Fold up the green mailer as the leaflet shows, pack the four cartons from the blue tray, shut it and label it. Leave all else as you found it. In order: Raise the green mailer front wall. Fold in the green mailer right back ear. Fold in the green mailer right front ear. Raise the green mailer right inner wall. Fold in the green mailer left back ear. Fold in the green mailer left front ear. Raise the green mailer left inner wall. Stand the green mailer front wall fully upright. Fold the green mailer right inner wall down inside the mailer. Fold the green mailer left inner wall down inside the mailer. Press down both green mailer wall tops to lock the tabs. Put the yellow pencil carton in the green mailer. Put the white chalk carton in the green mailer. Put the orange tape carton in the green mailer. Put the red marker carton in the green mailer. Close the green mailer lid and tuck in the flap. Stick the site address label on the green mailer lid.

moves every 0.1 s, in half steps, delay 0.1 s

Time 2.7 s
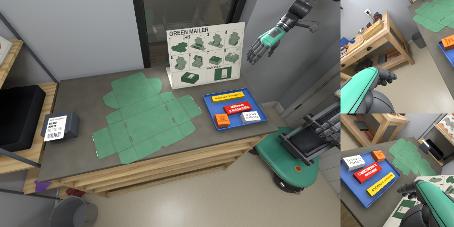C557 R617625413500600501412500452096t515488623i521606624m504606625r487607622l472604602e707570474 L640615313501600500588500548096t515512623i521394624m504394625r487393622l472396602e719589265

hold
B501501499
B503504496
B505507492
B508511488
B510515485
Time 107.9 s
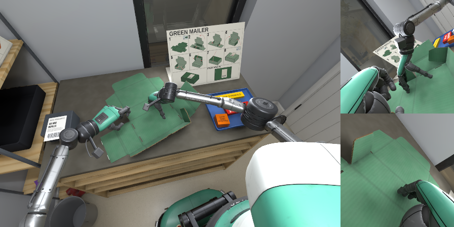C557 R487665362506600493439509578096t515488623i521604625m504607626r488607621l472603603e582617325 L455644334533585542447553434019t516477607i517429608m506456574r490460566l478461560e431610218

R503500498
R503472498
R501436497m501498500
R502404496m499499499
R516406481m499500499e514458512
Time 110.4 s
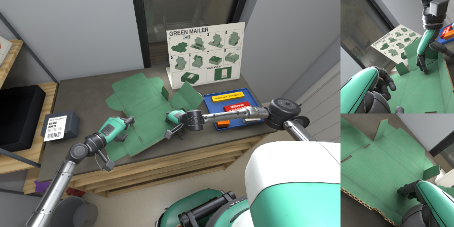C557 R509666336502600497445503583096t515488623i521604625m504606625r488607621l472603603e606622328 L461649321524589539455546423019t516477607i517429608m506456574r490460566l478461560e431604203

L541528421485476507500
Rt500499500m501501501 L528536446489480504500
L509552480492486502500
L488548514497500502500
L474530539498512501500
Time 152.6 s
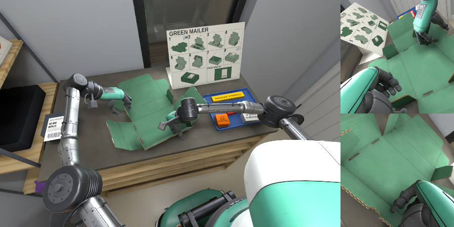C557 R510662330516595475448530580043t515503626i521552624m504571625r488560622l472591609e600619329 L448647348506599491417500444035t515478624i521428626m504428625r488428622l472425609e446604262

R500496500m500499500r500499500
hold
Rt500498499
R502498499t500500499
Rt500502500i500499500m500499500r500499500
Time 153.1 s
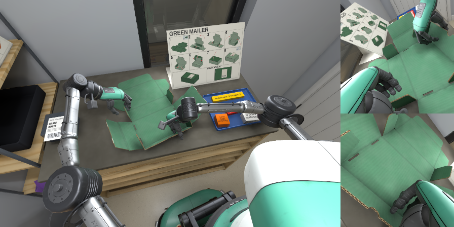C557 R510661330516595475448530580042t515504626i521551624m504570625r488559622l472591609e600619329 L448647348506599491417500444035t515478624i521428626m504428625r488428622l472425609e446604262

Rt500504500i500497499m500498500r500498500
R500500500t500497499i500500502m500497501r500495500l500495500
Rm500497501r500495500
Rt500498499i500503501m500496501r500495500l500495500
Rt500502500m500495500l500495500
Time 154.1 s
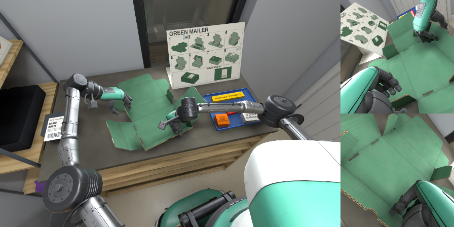C557 R511661330515596476448529580030t515508625i520549625m504557626r488551622l472576609e601619329 L448647348506599491417500444035t515478624i521428626m504428625r488428622l472425609e446604262

R502510496522502513500i501504500m500495500l500495500
R501512495524502516500m500495500l501495500
R502512496526502517500t501521498i500494498m500498498r500496500l501491500
R502514496526502517500t502536495i499488495m500496497l500487500
R502514496522502513500t503543490i498483492m500494496l500484500
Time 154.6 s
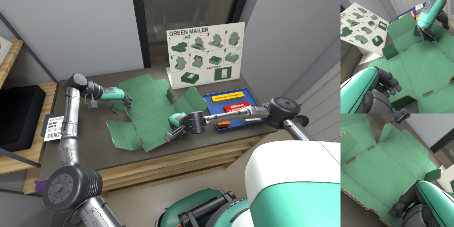C557 R510662330501600498448502585016t516518624i523546624m504551624r488548622l472564609e606621328 L448647348506599491417500444035t515478624i521428626m504428625r488428622l472425609e446604262

R500516496t502531492i496482490m500495497l500485500
R500518496500500500500t501521493i495481489m500492498
Re501498502
Rt503521493 Le497492499
Ri497480488m502495498
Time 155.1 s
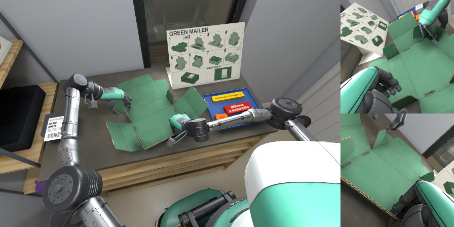C557 R510662330497600504448495586000t515530622i521544623m503545622r488547622l472549609e607621329 L448647348506599491417500444035t515478624i521428626m504428625r488428622l472425609e446604262

Rt504525491i498485492m502496498
hold
hold
hold
Rt503523491i498483491m500494497
hold
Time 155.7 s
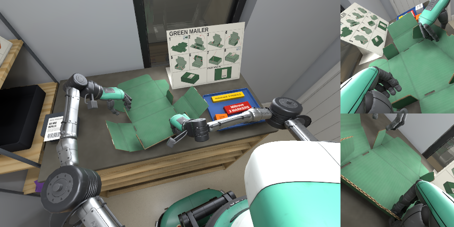C557 R510662330497600504448495586000t515531622i521545624m506546623r488547622l472549609e607621329 L448647348506599491417500444035t515478624i521428626m504428625r488428622l472425609e446603262

hold
hold
Rm498493496
hold
hold
Rt504523491m502495497
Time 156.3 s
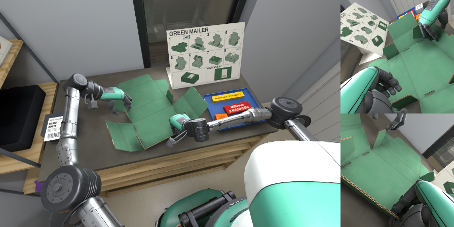C557 R510662330497600504448495586000t515531622i521545624m503546623r488547622l472549609e607621329 L448647348506599491417500444035t515478624i521428626m504428625r488428622l472425609e446603262

hold
hold
R501518497494500494500m500494496
R498518501486498488500
R497518507475498482500
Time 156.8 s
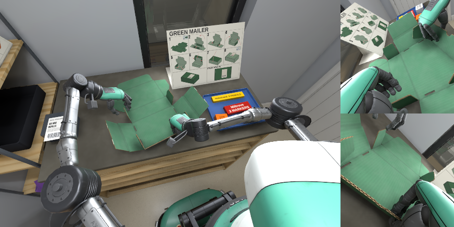C557 R510662330498600502448498586000t515531622i521545624m505546623r488547622l472549609e606621329 L448647348506599491417500444035t515478624i521428626m504428625r488428622l472425609e446603262

R497518507471500480500
R497518507471500480500
R497518507471500480500
R498518504475498482500
R502518499484498489500
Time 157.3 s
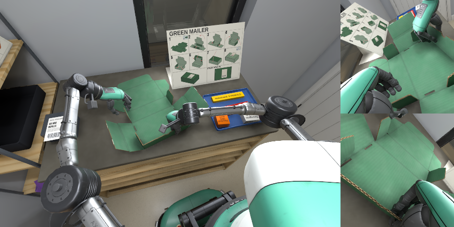C557 R509662332512597478450525583000t515531622i521545624m505545622r488547622l472549609e599619329 L448647348506599491417500444035t515478624i521428626m504428625r488428622l472425609e446603262

L500500500
R503516493498500497500
hold
hold
R505518490498504497500 L502512503500504500500t500496500i500505500m500504500r500505500l500505500
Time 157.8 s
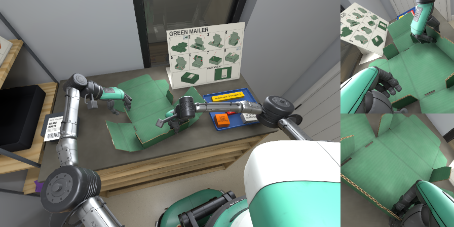C557 R509662332514596475450529582000t515531622i521545624m505545623r488547622l472549609e599619329 L448647348506599491417500444035t515478624i521428626m504428625r488428622l472425609e446603262

R506518487498508497500 L506522506500506500500l500506500
L507528508500506500500t500496500i500506500m500505500r500505500l501506500
R506518491m500495498 L505528509500506500500t499497500i500506500m500505500r500505500l501505500
R505518492498500497500 L507528508500506500500t499497500i500506500m500505500r500505500l500505500
R505518492 L506524506500506500500t500497500i500506500m500505500r500505500l500504500
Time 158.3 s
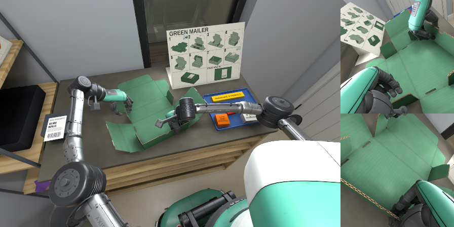C557 R509663332513596474454529584000t515531622i520544624m504546623r488547622l472549609e599620329 L449652349505599491415500448024t515474624i521435626m504434625r488434622l473433609e449605265

L504516502t500496500i500506500m500505500r500505500l500504500
Lt500496500i500506500m500505500r500505500l500505500
Lt500496500i500506499m500505500r500506500
Lt500496500i500506499m500505500r500506500l500505500
Lt500496500i500505500m500505500r500506500l500505500
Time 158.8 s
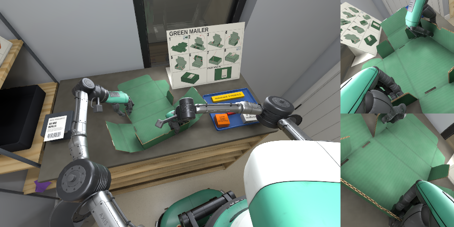C557 R509663332513596475454529584000t515531622i520544623m504546623r488547622l472549609e599620329 L450656350505599491413500450009t515468624i521445626m504442625r488443622l472440609e450607267

Lt500496500m500505500l500505500
Lt500496500m500505500l500504500
Lt500495498i500505498m500501499r500504500l500505500
Lt502482493i499511495m500503497r500505499l501505500
L500500500503500501500t504470486i498517492m501506496r501505497
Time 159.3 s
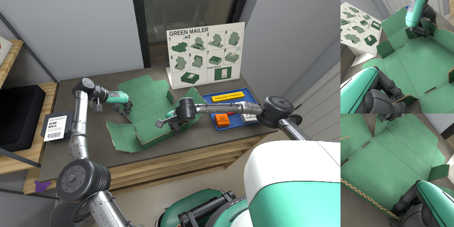C557 R509663332513596475454529584000t515531622i520544623m504546623r488547622l472549609e599620329 L450656350505599491413500450000t515464624i521450625m504448625r487449623l472448609e450607267

L503498493513500506500t504467483i498518491m501507496r501507497
L510498485524500513500t504468484r501506497l500501500
L513498478531500516500i498519491m500507497
L514498477532500518500r502508496
L513500478532500518500e461498421
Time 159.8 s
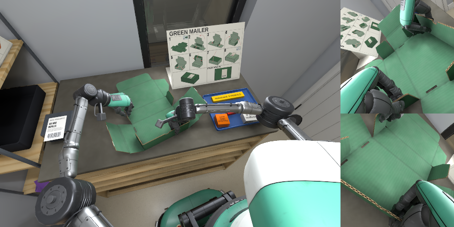C557 R509663331513596474454529584000t515531622i520544623m504546623r488547622l472549609e599620329 L452655348497600506413500450000t515462623i520450625m505449624r487449622l472451609e441608254

L513502478532500518500
L513504478531500516500
L513506478531500516500
L511508479531500516500
L511510479532500518500
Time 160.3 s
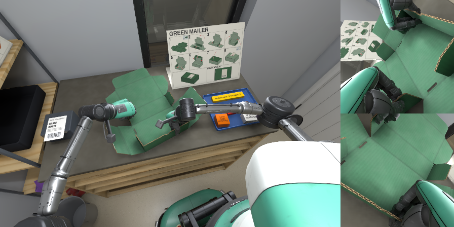C557 R509663331513596474454529584000t514530622i520543623m504545623r488547622l472549609e599619328 L455654343479591537413500450000t514462623i521450625m504449624r487450622l472451609e432608232

L511514479532500518500
L511516479531500516500
L510518482531498516500
L509520483528498516500
L505516490518500510500
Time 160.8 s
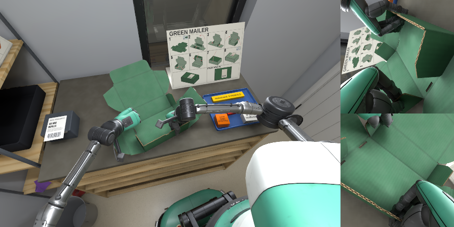C557 R509663331513596474454529584000t514530622i520543623m504545623r488547622l472549609e599619328 L457654339465571561413501450000t514462623i520450625m504449624r487450622l472451609e431609218

L501514497
hold
hold
Rt504522492i498487493m501496498 L497514488498496501500t506472487i499517492r501507497
Rt503518494i499489494m501497498 L501516474500492500500t506475489i499515493m500505497r501506497
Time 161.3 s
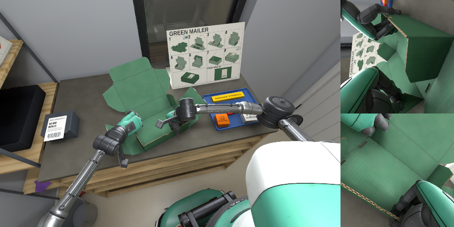C557 R509663331513596474454529584000t514530622i520543623m504545623r488547622l472549609e599619328 L458655337463567565413501450000t514462623i520450625m504449624r487450622l472451609e431609216

Rt503515496i499491496m501498499 L506520468t505478491i499514494m500504497
Rt502513496i499492496m500499499 L512526469500496500500t505480492i500512495m500503498r501505498
Rt503512497i500493497m500499500 L511532472501496502500t505481493m500502499r501504498
Rt503512497i501494497m500500501 L511536475501498502500i500511495
Rt503511498i500495498m500501501 L508540479509498506500t506482494i499510496m500501500
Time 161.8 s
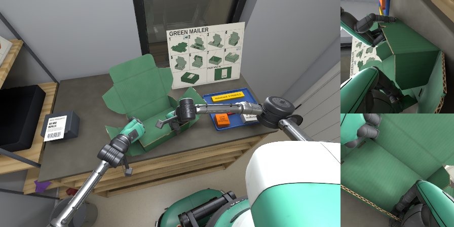C557 R509663331514596474454529584000t514529622i520543623m504545622r488547622l472549609e599620328 L461658330460564565415500448000t513463624i521451625m504450624r487451622l472451609e431609210

Ri498496498 L506542482518496510500t507482494i498508497r501503499
R500506496t501511497i497497498 L502534487514498508500r501502499
R500498496
R501498497t502509498i499495498 Lt507483494
L493514500500498500500t504483494i500510496m501502499r500502499
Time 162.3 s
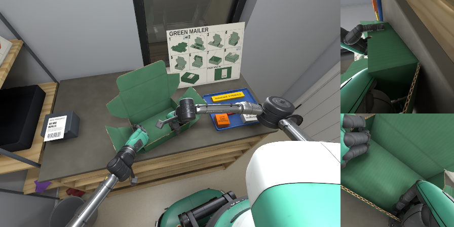C557 R510663331514595474454530584001t515530622i520544623m504547624r488547622l472549609e599620328 L463662327457555572415500448000t513463624i520451625m504449624r488450622l472451609e432611206

Rt502511497m501495498 L493514500
hold
Rt501509498i499495498m500496499 Lt504482494
Rt500504499i500498499m499499499 L494516501498498501500t506475489i499515493m500505498r501503499
Rt500499500i500501500m500501500 L495518499494498501500t506474488
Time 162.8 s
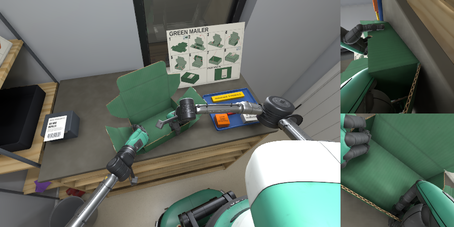C557 R510663331514596474454530584000t515530623i521544623m504546624r488547622l472549609e599619328 L463663327457556571415501448000t512463624i521451625m504449624r488449621l472451609e432611207

R499496498m500502500r500502500l500501500 L495520499492498502500t507472488i500517493m500506498l501501500
R498490501t500499500i500503501m500503500r500503500l500503500 L497520499492498502500m500506497r500504498
R498456501t500499500i500504502m500503500r500504500l500504500 L495520499494498501500
R499416503t500496500i500507501m500506500r500505500l500505500 Lr500502499l500501499
R507396512500496504500t500490501i501518501m500515501r500513500l500515500e504452511
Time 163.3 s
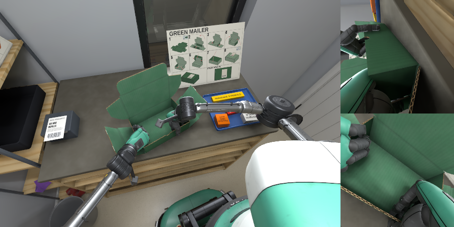C557 R510656330514595474454530584006t515526623i521546624m504550624r488551622l472552609e598616329 L464664326457560568415497448000t512463624i519451625m503451624r488451620l473452609e431611208

R521404523501490509500t500483501i500527502m500518501r500522500l499521500
R539432537505484516500t500482501i500522501m500519501r500523500l499522500
R555464549507478524500t500488500i500518500m500518500l501515500
R563480553507476526500t500496500r500510500l502509500
R565484554508474528500t500502500i500506500m500507500l501506500
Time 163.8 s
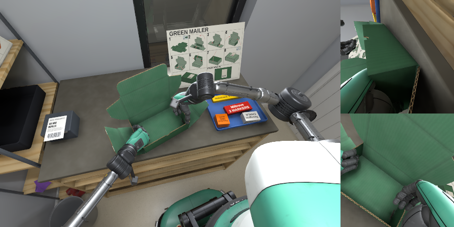C557 R517638338506598479442521579053t515507624i521575626m504574625r488577622l471578610e610611330 L464664326457560568415497448000t512463624i519451625m503451624r488451621l472452609e431611208

R564484555509474527500t500504500
R564486555509474527500t500504500
R562486556507474526500t500504500 Li500517492m501504498r500501500l501500500
R562486556507476526500t500503500e578500462
R543490540504484519500
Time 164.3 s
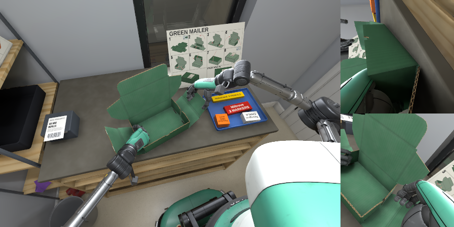C557 R535633354483597485421495561055t515511624i521580626m504581625r488582622l472584610e641615321 L464664326457560568415497448000t512463624i521451625m504450624r488450621l473451609e431611208

R517496516502494508500
Rt500501500
hold
hold
hold
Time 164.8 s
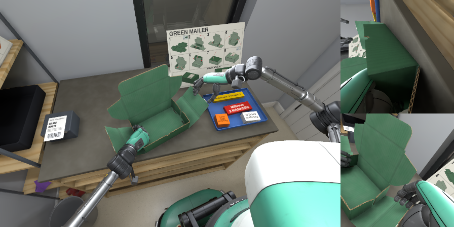C557 R539632357478597486418489557053t515512624i521580626m504581625r488582622l472584610e644615319 L464664326456560567415497448000t513463624i522451625m504450624r487450621l473451609e431611208

hold
R497502502
hold
Lt508472487l499500500
R498500501
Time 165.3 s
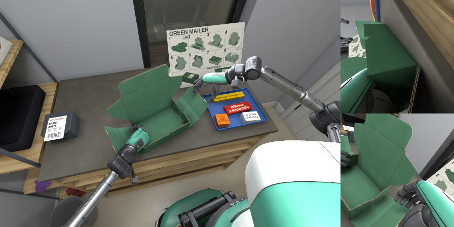C557 R539632357478597486418489557053t515513624i521580626m504581625r488582622l472584610e643615319 L464664326456560567415497448000t513463624i522451625m504450624r487450621l473451609e431611208

hold
R512498509501494502500
R544496527502480508500
R568508543499472514500 Li497518491l501501500
R569538545493476523500 L494514501499498503500
R547564532489486528500
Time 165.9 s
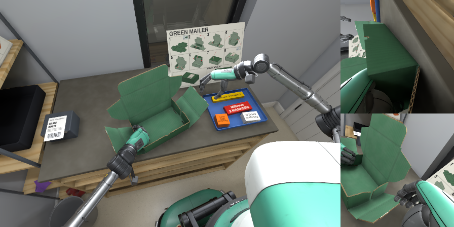C557 R551635364470594481412481543053t515513624i521580626m504581625r488582622l472584610e650617315 L464664326456560567415497447000t513463624i521451625m504450624r487450621l473451609e431611208

R513578511490492522500
R483566491496490516500
R463532481504480514500
R455500480510470513500
R452488478514466512500e461518521
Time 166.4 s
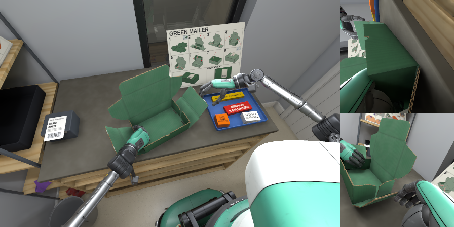C557 R547646362459587474410466528053t515513624i521580626m504581625r488582622l472584610e647625313 L464664326456560567415496447000t513463624i521450625m504450624r487450621l473451609e431611208

R452486478514466512500e459514520
R450488479513466513500e454516521
R451488481513466513500
R453494484516466511500
R455494487518466510500
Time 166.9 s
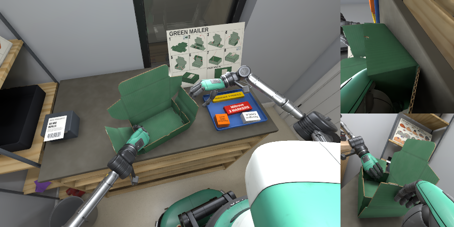C557 R535643357457586472411455498053t515513624i521580626m504581625r488582622l472584610e637629318 L464664326456560567415496447000t513463624i521450625m504450624r487450621l473451609e431611208

R457498486517466509500
R457502486517468509500
R454510486518468510500i500501499
R453518484516470511500
R450528479510476508500i500502500
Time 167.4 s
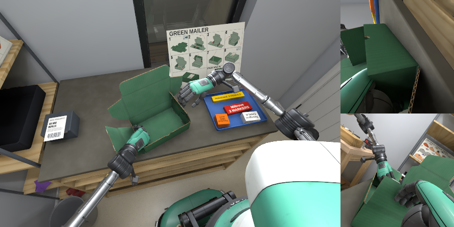C557 R523645353457586473423449461052t515513624i521579625m504581625r488582622l472584610e618631323 L464664326456560567415496447000t513463624i521451625m504450624r487450621l473451609e431611208

R453532477508484502500
R462530479509494495500
R471526483511500487500
R476524487513500478500m500503501
R482518490513500478500i500499500
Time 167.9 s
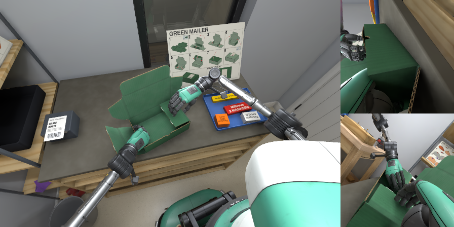C557 R514651349463590477424456452053t515513624i521582625m504580625r488582622l472584610e612633323 L464664326456560567415496447000t513463624i521451625m504450624r487450621l473451609e431611208

R490510495e497486507
Rt500501500m500501501r500499500
Rt500506500i500498500m500499500r500495500l500495500
Rt501511500i500496500m500497500
R496504500502500496500t501519498i500492499m500495499
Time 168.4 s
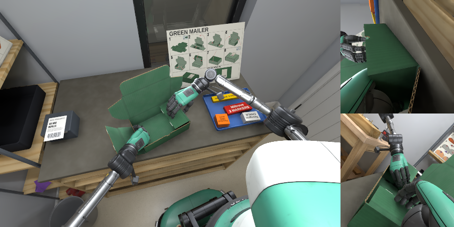C557 R513653348470593481421464450055t515511624i521580625m504582625r488578622l472580610e611630325 L464664326456560567415496447000t513463624i521451625m504450624r487450621l473451609e431611208

R498510504509500488500t502530494i500487498m500492498 Lt509472487i498519491m500504499r501503499l500502499
R498514504512500481500t501525495
R498514501514500477500t501517497i500490499m500494500r500498500l500498500
R497516499515500475500i499490498m500495500r500493500l500493500
R498518501515500475500t501511498i499489498m500495500r500492500l500492500
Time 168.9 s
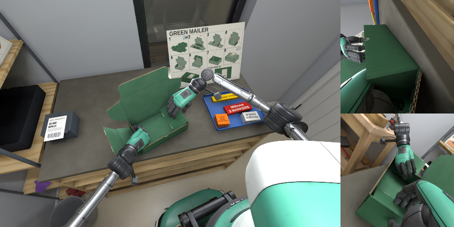C557 R514656349484598490417481447030t515527623i521572624m504573624r488576622l472577610e609627326 L464664326456559567415496447000t514462624i521450626m503450624r488451621l473452609e431611208

R498524501514500477500t501512498i500488498m500495500r500494500l500494500 Lt507473488i497521490m501504498r500501500
R498524501513500478500t501512497i500489498m500496499r500496500l500496500
R501522502511500479500t501513497m500496500r500496500l500497500
R501520502510500485500t501515496i500494499m500496500l500497500
R503522505507500489500t501515496i500493499m500496500r500497500l500497500
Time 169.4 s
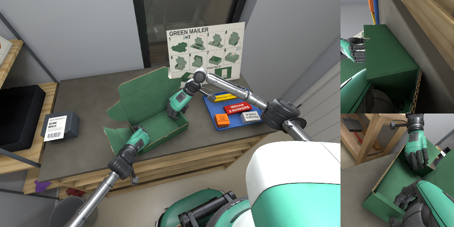C557 R515659350503600502416504446017t516532622i521563623m504566624r488566622l472568610e605622328 L464664326455559567415496447000t514463624i522450625m504450624r488451621l473452609e431611208

R506522506t501517495i500491498m500496499l500497500
R509522506t502519493r500498500
R507524508500502496500t502520493m500496499
Rt502521492i499489498r500495498
hold
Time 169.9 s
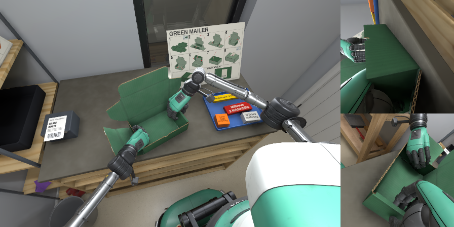C557 R515659350506600505416508447016t516534622i521564624m504565624r487564622l472565610e604621328 L464664326455559567415496447000t514463624i522450625m504450624r488451622l473452609e431611208

Rt502523491i499488497m500495498
R510522508497500499500
R518520515494500506500t503525489i500487496m500494498
R523518519492502510500
R521518515491502512500
R518518515489502513500
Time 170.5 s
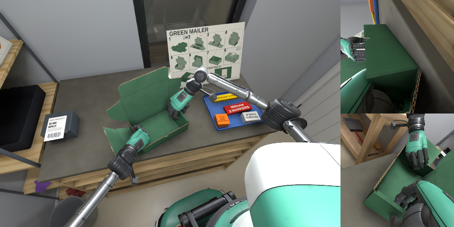C557 R516659350499600500416499446014t516537621i521566624m504567625r487566622l472565610e607624328 L463664326455559567415496447000t514463624i522450625m504450624r488451622l473452609e431611208

R516516511489502513500
R514516512491502512500
R514514512491502512500e519510496 Li497521490r500502499l501500500
R513514511489502513500i499482495m501490497
R512514512489504513500
